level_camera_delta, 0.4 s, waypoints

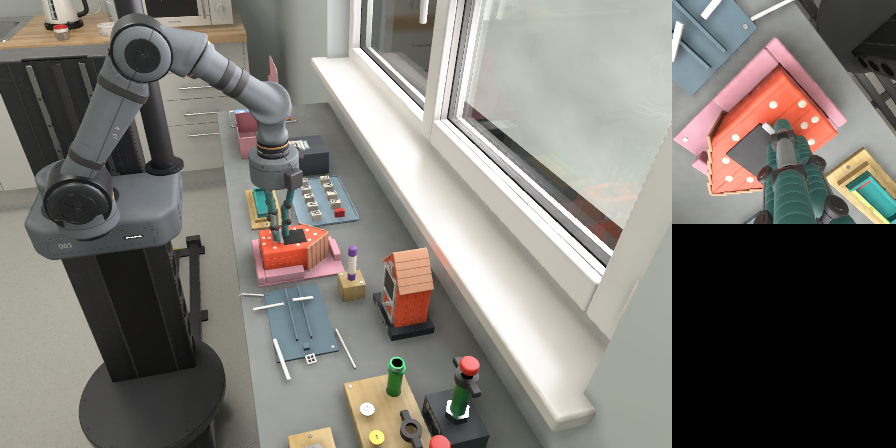R -121 645 864, -1 100 0, -97 0 -24, 14. Camera 1557, 1 58 81, 100 -1 0

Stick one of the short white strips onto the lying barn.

R500504500500500500498
